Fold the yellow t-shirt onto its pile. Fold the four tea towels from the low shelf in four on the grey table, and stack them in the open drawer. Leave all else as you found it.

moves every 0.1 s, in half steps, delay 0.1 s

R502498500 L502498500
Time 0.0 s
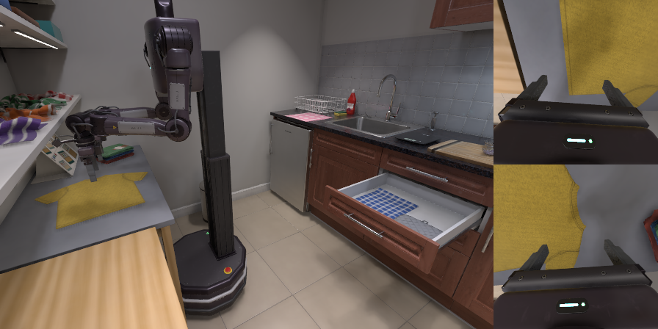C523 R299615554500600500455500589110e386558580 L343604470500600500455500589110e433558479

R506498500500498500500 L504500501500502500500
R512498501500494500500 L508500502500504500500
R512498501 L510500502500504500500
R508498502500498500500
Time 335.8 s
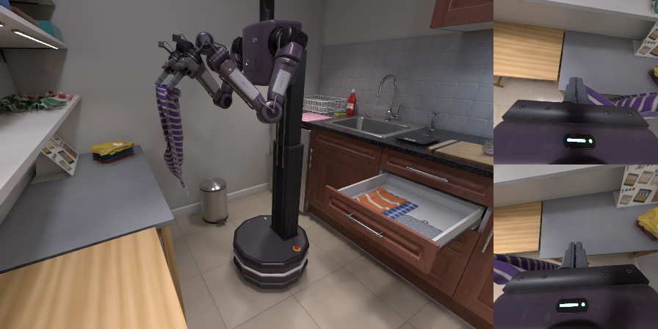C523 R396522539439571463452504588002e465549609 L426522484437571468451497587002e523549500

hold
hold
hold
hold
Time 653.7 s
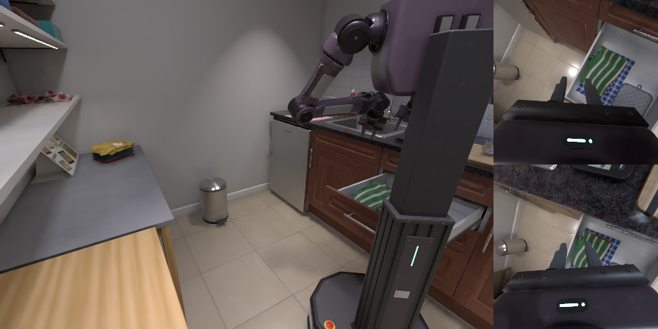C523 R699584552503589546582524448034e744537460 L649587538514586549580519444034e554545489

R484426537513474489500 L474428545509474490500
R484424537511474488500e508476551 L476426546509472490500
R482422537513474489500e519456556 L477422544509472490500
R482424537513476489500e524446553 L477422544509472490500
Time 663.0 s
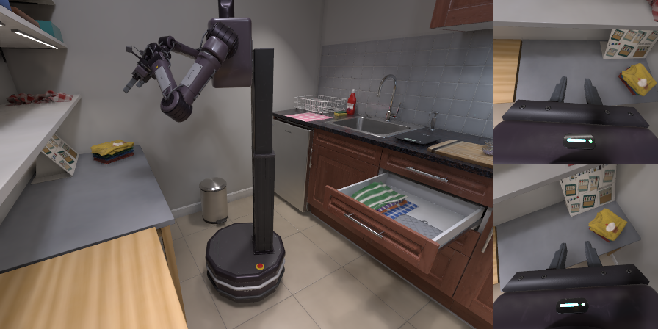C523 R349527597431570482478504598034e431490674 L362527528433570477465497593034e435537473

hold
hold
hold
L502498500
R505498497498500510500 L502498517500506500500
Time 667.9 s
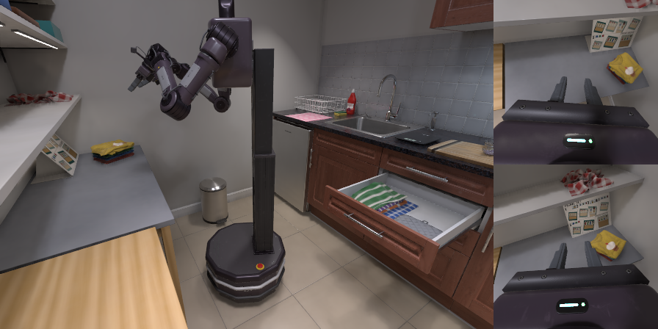C523 R350527597413546480479504598034e464556614 L361527544430571487479496598034e432537482

hold
hold
B503499501
B508495505
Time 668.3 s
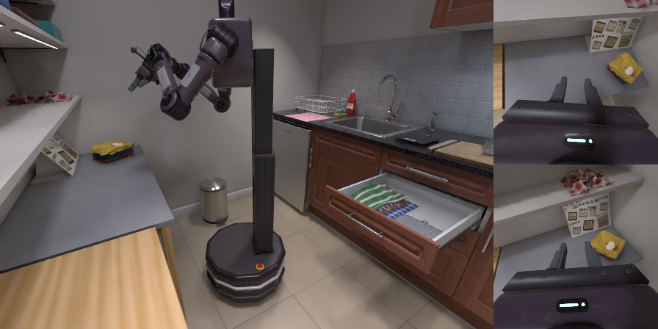C523 R350527597413546480479503598034e464556614 L361527544430571487479496598034e432537482

B516491510
B524487514
B531483517
B537480520
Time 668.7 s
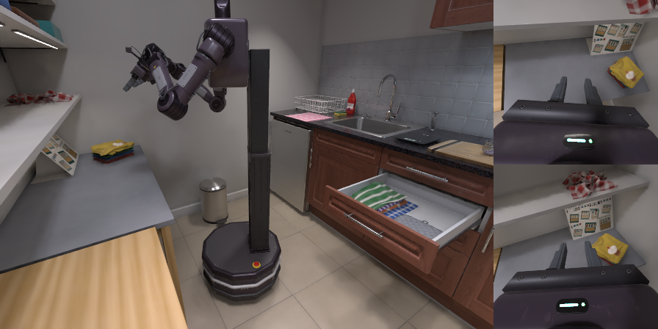C523 R341527595414546477476503597034e455556616 L354527543431571485475496597034e427537484

B542478523
B545476526
B547475528
B548474528
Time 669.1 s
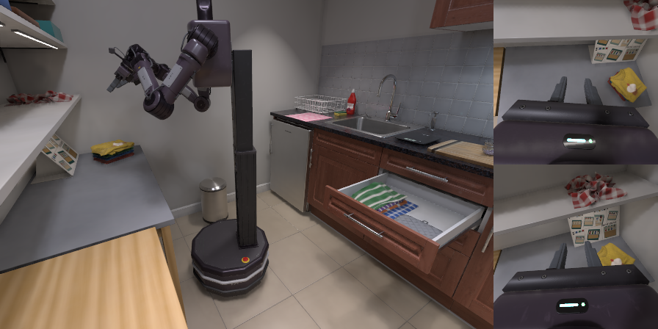C523 R317527593416546471469503595034e432556622 L335528542432571480468496595034e414537488

B549474528
B548475527
B545476526
L505498497 B542478524
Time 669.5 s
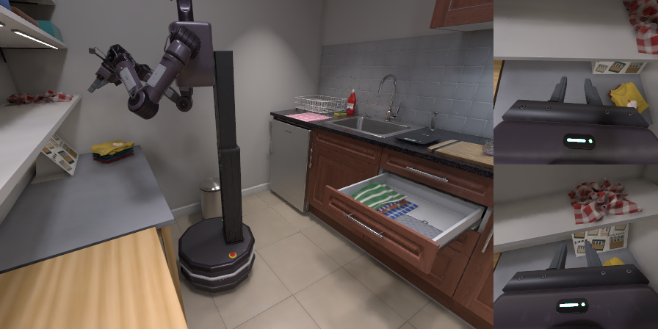C523 R292527588419546464461504592034e405556626 L314528539434571474460496592034e397537491

B537480521
B531483518
B525486514
B518490510
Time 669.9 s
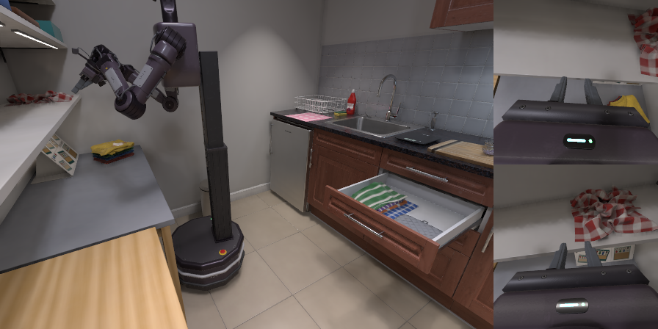C523 R274527583421546458455504589034e383556628 L299528535436571470454496589034e385537492

B511495506
hold
hold
hold
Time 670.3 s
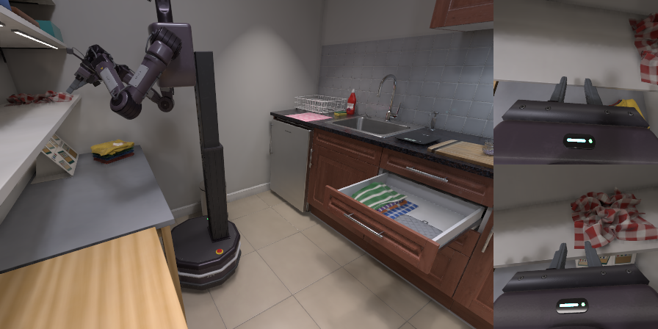C523 R270527581422546457454504589034e376556628 L296527534436571469453496588034e380537492

hold
hold
hold
hold
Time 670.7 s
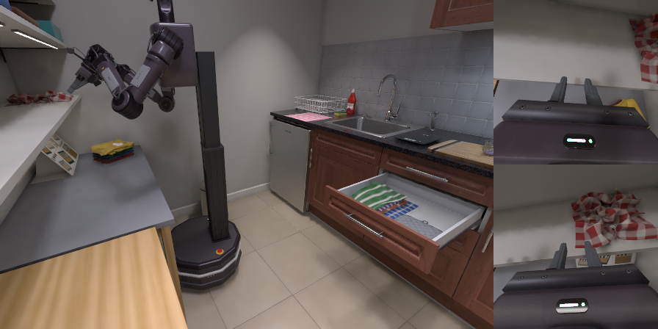C523 R271527581422546457454503589034e376556628 L296527533436571469453496588034e380537492

hold
hold
B500499500
B502492500
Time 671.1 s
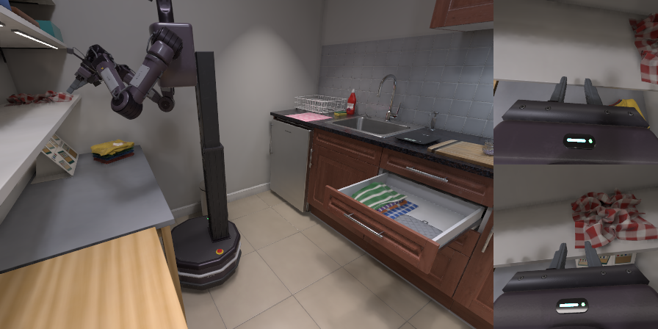C523 R270527581422546457454503589034e376556628 L296527534436571469453496588034e380537493

B504482500
B507471501
B509461501
B511453501
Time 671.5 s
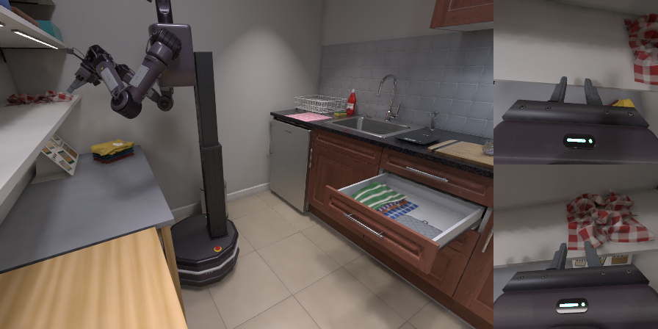C523 R266527587422546457454503589034e372556635 L291527540436571469453496588034e376537499

B512448501
B512446501
B512446501
L505498497 B511449501
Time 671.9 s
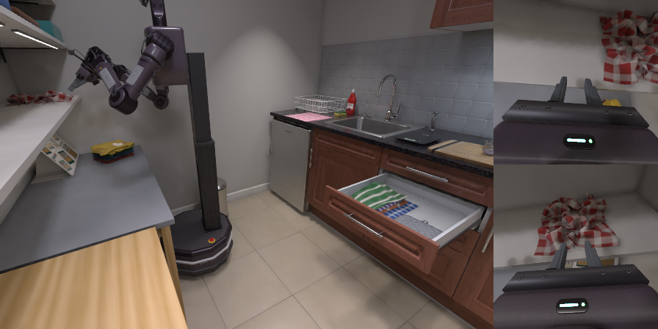C523 R252527609422546457453504588034e359556654 L278527562437571469453496588034e364537518

B511454501
B509461501
B507469501
B505479501
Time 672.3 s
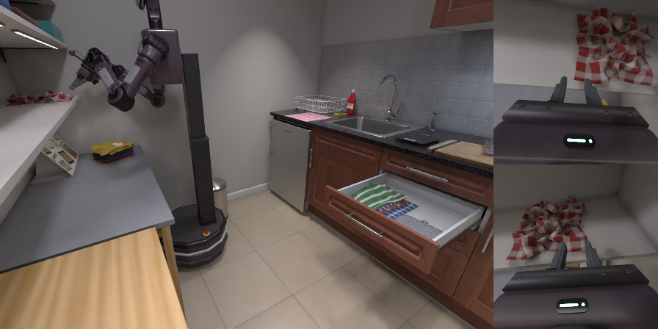C523 R241527626422546457453504588034e348556672 L267527579437571468452497588034e354537536

B502490500
hold
hold
hold
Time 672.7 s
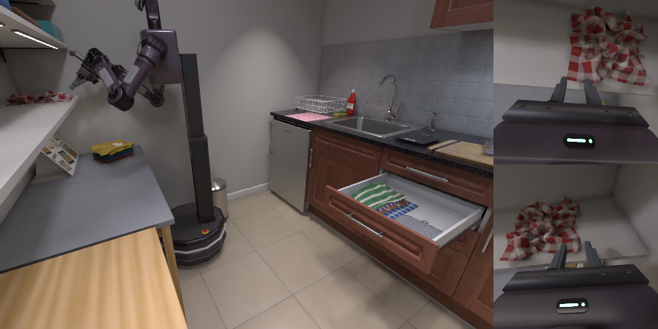C523 R240527629422546457453503588034e345556678 L266527582437571469452496588034e351537541

hold
hold
hold
hold
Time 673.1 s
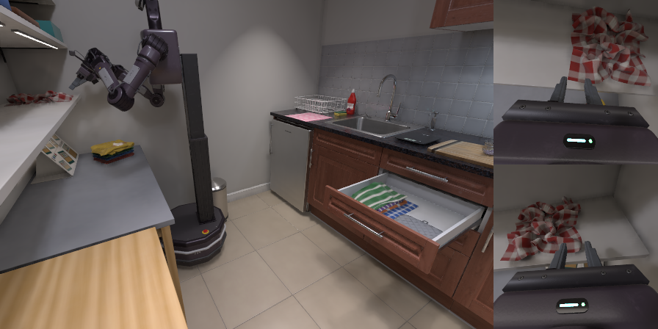C523 R240527629422546457453503588034e345556677 L266527582437571469452496588034e351537541

hold
hold
R497504495 L498506493
R487512493 L490514489
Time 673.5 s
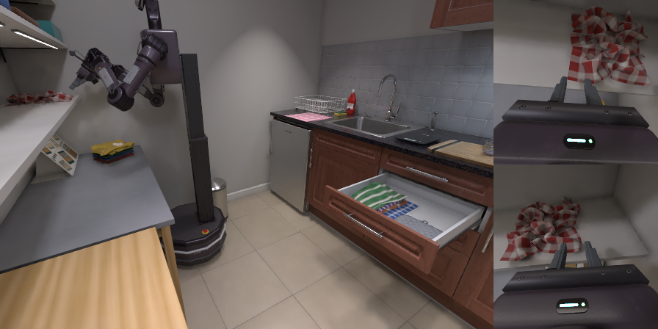C523 R240527629422546457453503588034e345556677 L266527582436571469452496588034e350537541

R482520489 L483520485
R480524489500498500497 L479522484
R478524488500498500497 L482524483
R479522486 L482524481500498500497
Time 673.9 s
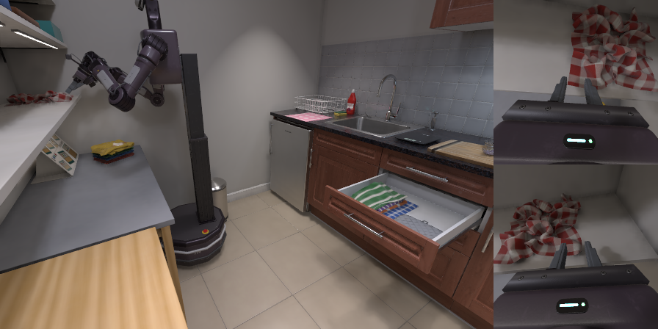C523 R235532626423546456452504588034e343555683 L261532578437571469452496588034e352538541

R481522485 L482524481500498500497
R481522487500500502500 L482522483
R488518491 L490518489
R497514497 L497514495
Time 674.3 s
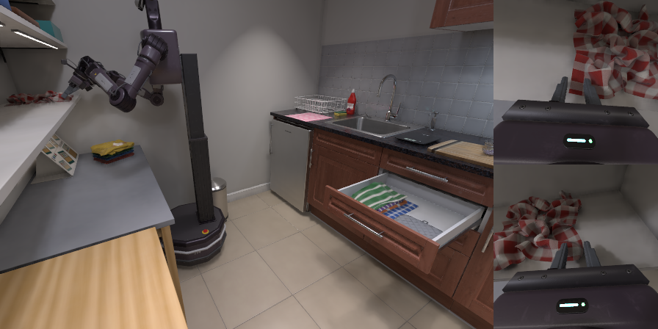C523 R230538623423546456452504588031e341555687 L257538574437571468452497587031e354538540

R502510499 L500512498
R502510499 L502510499
R500510498 L500510498
R500508498500500500495 L500508498500500500496
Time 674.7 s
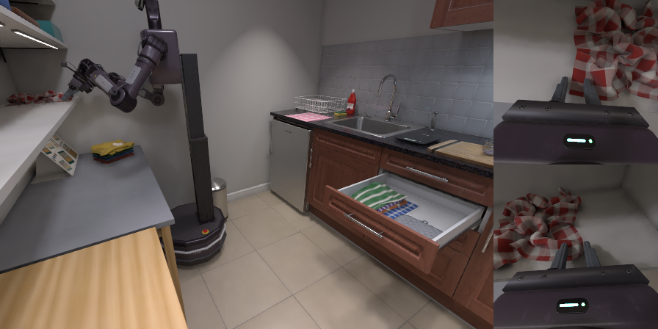C523 R229540623423545456452503588031e341554689 L256541574437571468452496587031e355539539

R500504498 L500504500
R503500497500500500490 L501502502500500500490
R505500497 L501502504
R505500497502500500490 L499502504500500500485
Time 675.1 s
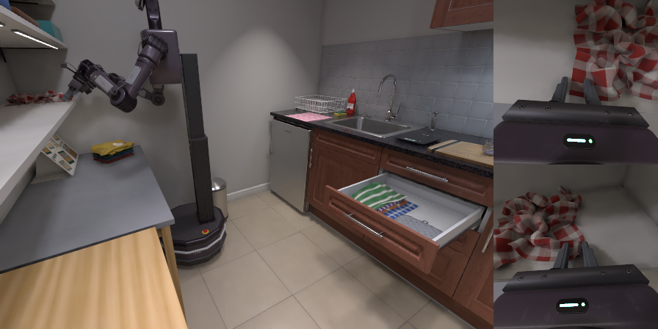C523 R229541622423545456452504588021e341554689 L256541574437571468452496587027e355539539

R505500497 L500502502
R503500497500500500496 L500502502500500500494
R503500495 L501502502
R503500497500500500497 L501502502500500498497
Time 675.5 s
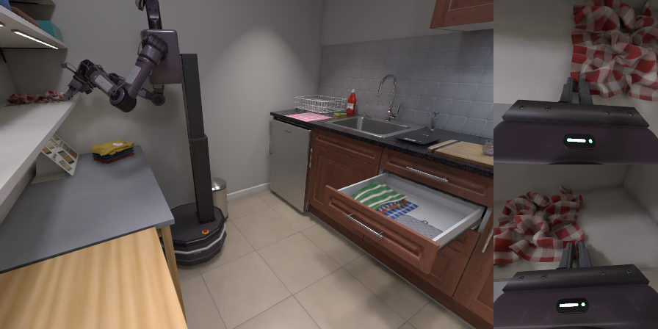C523 R230541622422545456452503588011e341554689 L255541575436570468452496587010e354538539

R503500497 L500502502
R505502497500500500495 L500504502500500500495
R505502495 L499504504
hold
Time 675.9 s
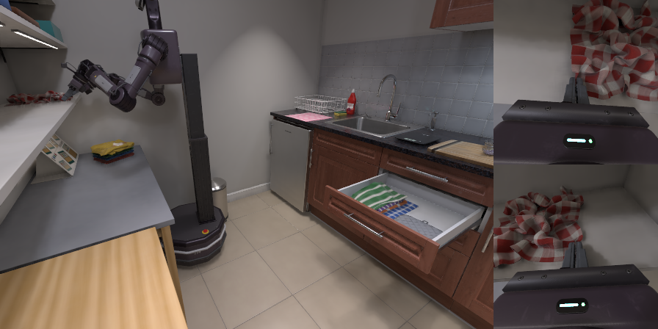C523 R230541621422545456452503588003e341554690 L255541576436570468452496588002e354538539

hold
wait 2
R504494499 L504496501
R506486500 L508486500
R508476502 L513474499498500501500
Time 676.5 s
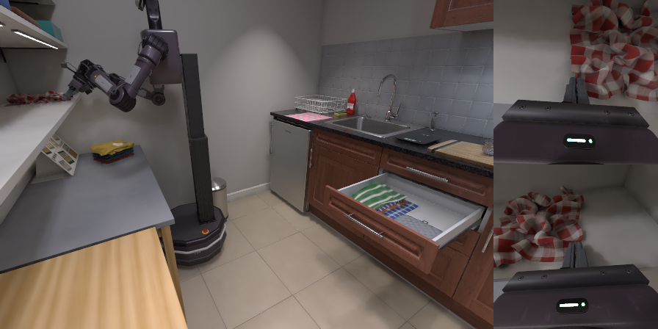C523 R231541621422545456452503588003e341554690 L255541576437570468452496588002e353538540

R512466503 L517464498
R514462503 L518460494500500502500
R514464503 L518462494499500504500
R512464503 L518466492497498503500
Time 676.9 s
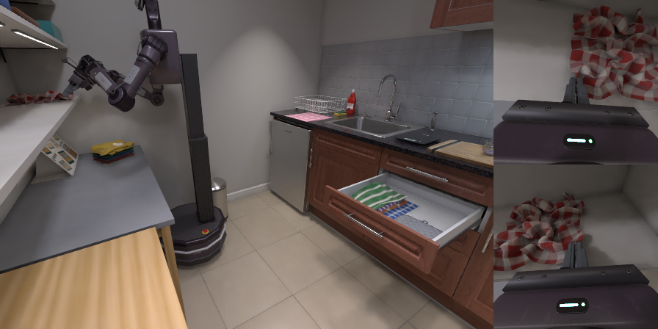C523 R232535621422545456452503588003e341555687 L257534575436570468452496588002e353538539

R510466502 L519466488497498503500
R510466502500500502500 L520466485497500503500
R512466503 L520468485499500504500
R512472503 L517474488499500504500
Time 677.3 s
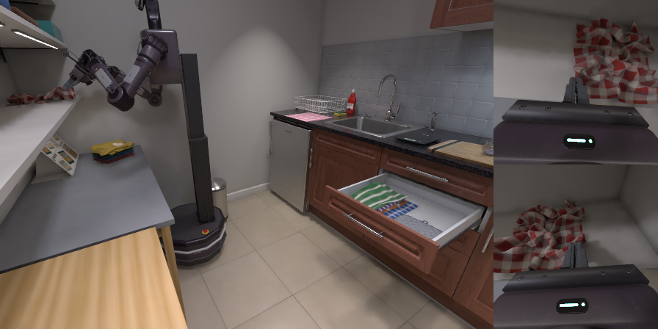C523 R234527622422544456452503588003e339555681 L261527573434567466452497588002e353537537

R510480502 L513482491
L507490496
R502496500
hold
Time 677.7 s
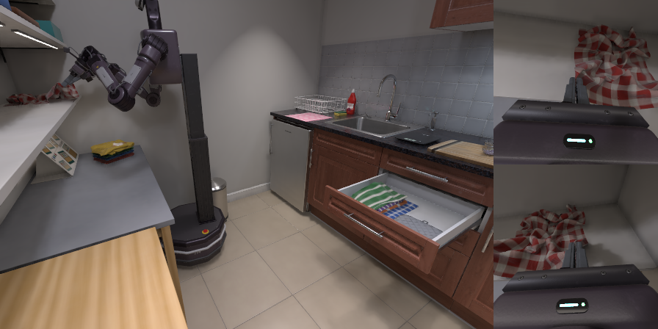C523 R235523623422544456452503588003e339555675 L264523571433566466452496588002e354537537

hold
L504500501500500502500
hold
L504498499 B499503500
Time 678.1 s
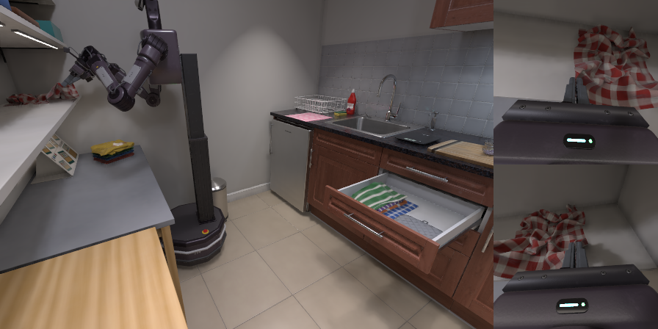C523 R235523623422544456452503588003e339555675 L263523571433566466452496588002e354537536

B496510501
B491521503
R508496494500500502500 B487532505
R513494489 B483541507
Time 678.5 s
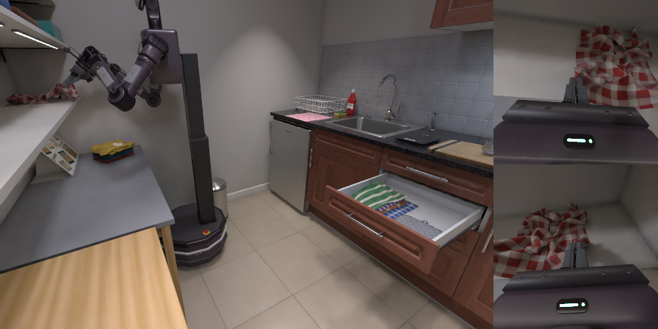C523 R237523620422544455452504587003e342555671 L266523568433566465452497587002e358536532

B480549508
B477554508
B476557508
B476557508
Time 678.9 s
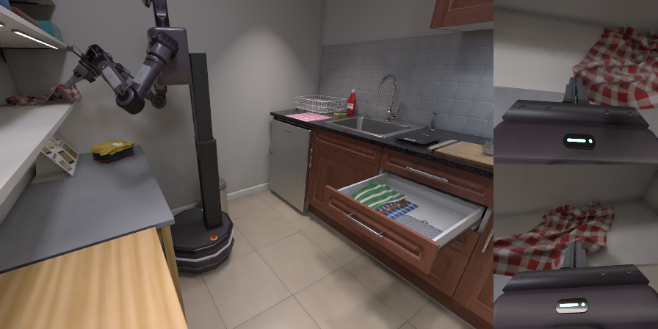C523 R255523598423544453449503586003e357555655 L284523547433565464450496586002e376537514

B477555508
B478552508
B480547508
B483540506
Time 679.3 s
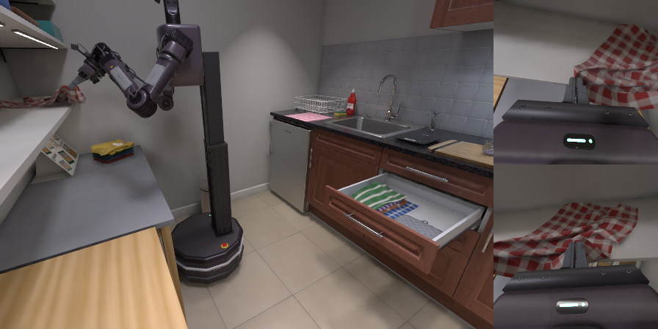C523 R274523574424544452447503585003e374555634 L305523524434565463447496585002e396537494

B487530505
B492520503
B496510501
B496503500
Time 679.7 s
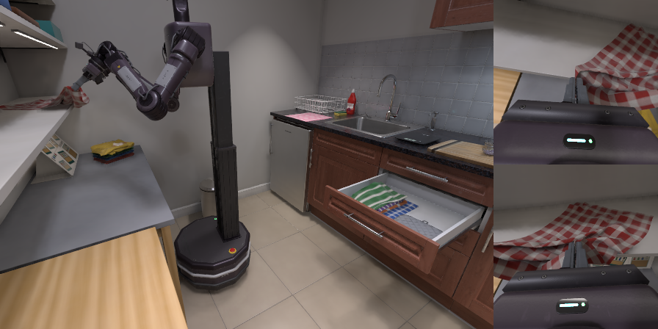C523 R286523560425544451446503584003e384555622 L317523511435565462446496584002e409536483

B491503501
B482508503
B472514504
B463518505
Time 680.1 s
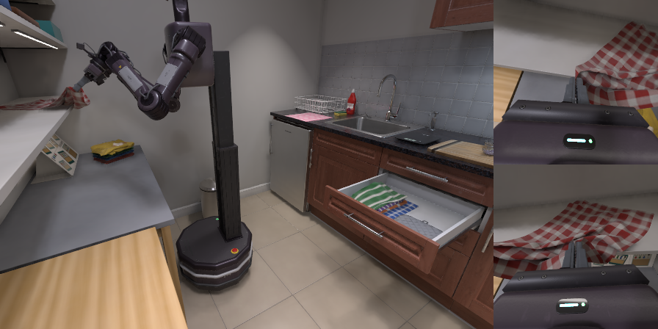C523 R287524561426544450446504584003e389555621 L319524512436566461446497584002e414536483

B456521506
B451523507
B447525507
B444527507
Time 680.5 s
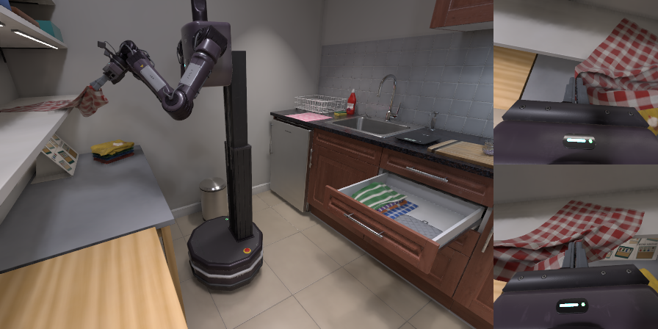C523 R312523557426544449444503583003e410555620 L345523508436565460444496583002e437537481

B441528507
B440528508
B440527508
B442527508
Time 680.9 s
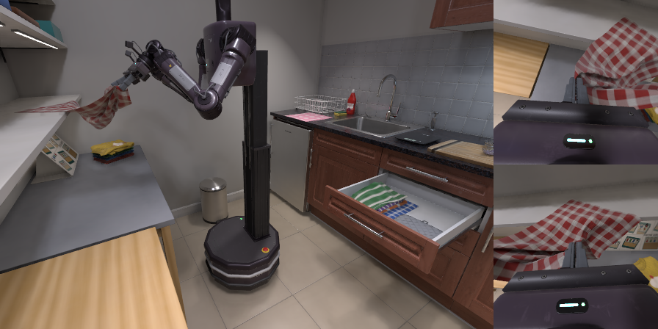C523 R340523553427544447442503582003e437555618 L374523505437566458442496582002e468536481

B445526507
B449524507
B455521506
B462518505
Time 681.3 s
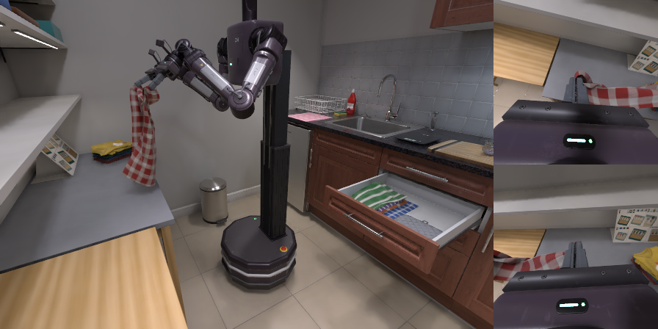C523 R369523550428544445440503580003e464555618 L404523503438565457441496580002e498537481

B469515504
B476511503
B485507502
B494503501
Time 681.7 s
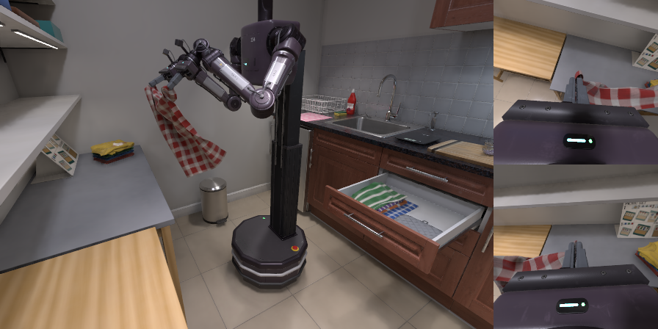C523 R385523549429544444439503580003e479555618 L421523502438565456440496580002e515537481

hold
hold
hold
hold
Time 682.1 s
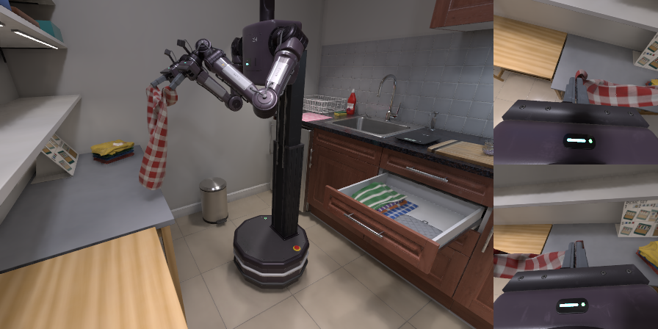C523 R386523548429544444439503579003e480555617 L422523502439566456439496579002e517537481

hold
hold
hold
hold
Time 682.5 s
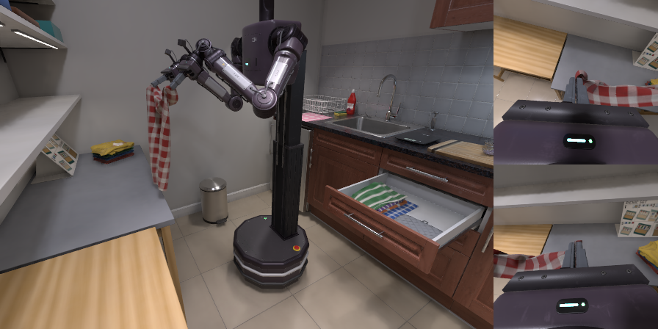C523 R387523549429544444439503579003e481555617 L423523502438565456439496579002e517536481

hold
hold
hold
hold
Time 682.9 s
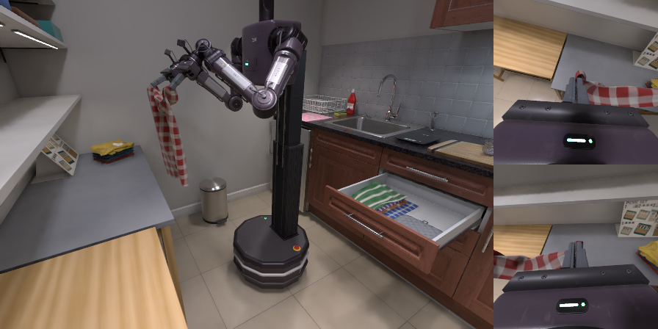C523 R386523549429544444439503579003e481555617 L422523502439566456439496579002e517537481

hold
hold
hold
hold
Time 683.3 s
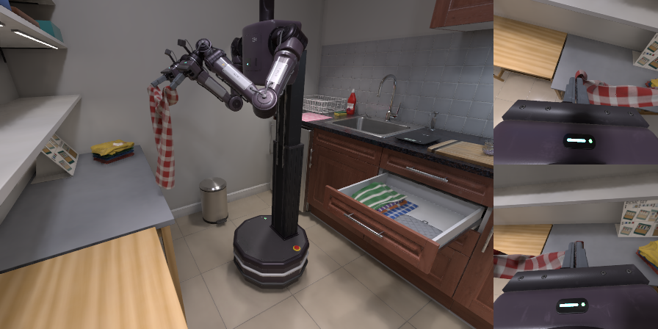C523 R387523549429544444439503579003e481555617 L422523502438565456439496579002e517537481

hold
hold
hold
hold
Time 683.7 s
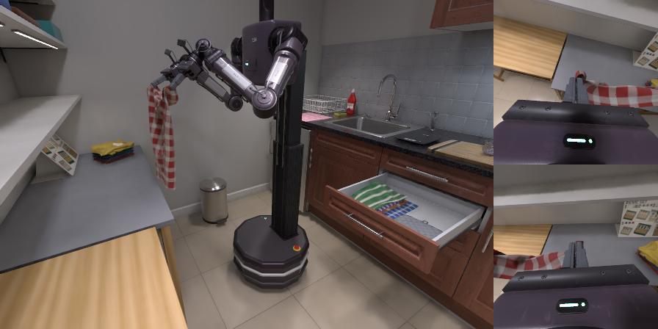C523 R386523549429544444439503579003e481555617 L422523502438565456439496579002e517537481

hold
hold
hold
hold
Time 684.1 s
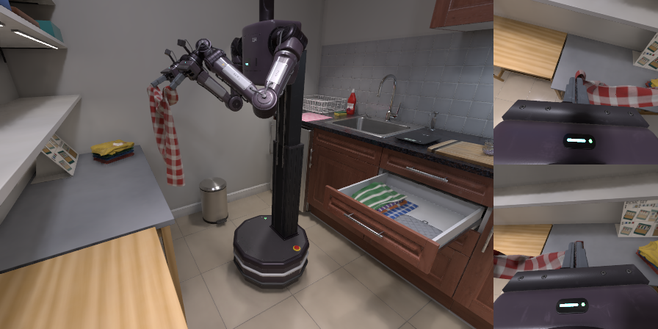C523 R387523549429544444439503579003e481555617 L422523502438565456439496579002e517537481

hold
hold
hold
hold
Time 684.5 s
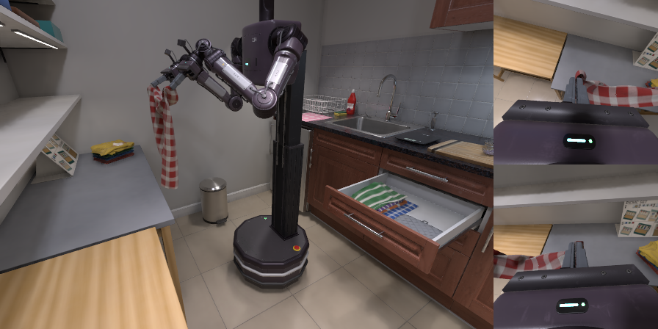C523 R387523549429544444439503579003e481555617 L422523502438565456439496579002e517537481

hold
hold
hold
hold
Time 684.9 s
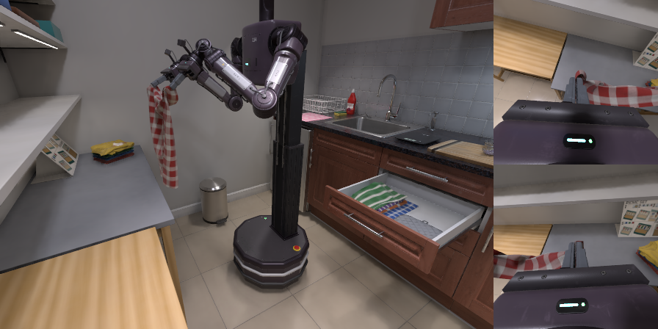C523 R387523549429544444439503579003e481555617 L422523502438565456439496579002e517537481

hold
hold
hold
hold
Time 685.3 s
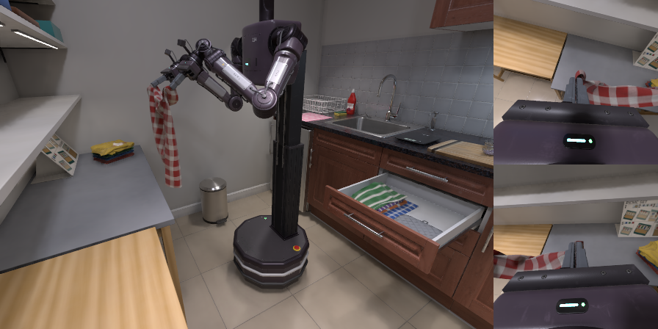C523 R387523549429544444439503579003e481555617 L422523502438565456439496579002e517537481

hold
hold
hold
hold
